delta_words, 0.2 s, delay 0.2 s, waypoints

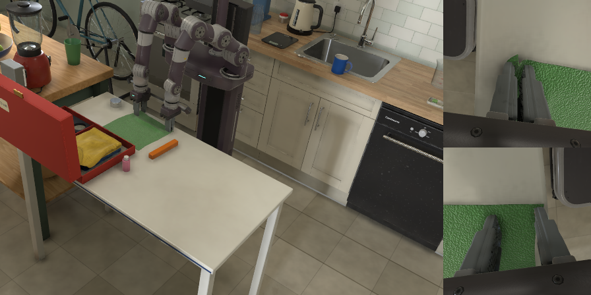R -254 1234 1975, 0 100 0, 59 0 81, 39. L -98 1234 1851, -1 100 -1, -59 -1 -81, 9. Base. Camera 2048, 7 58 81, 99 -12 0

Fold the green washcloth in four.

R left 1 down 3 near 2 tipaway 0 close 11 L right 1 down 3 tipaway 0 close 4 B499500500
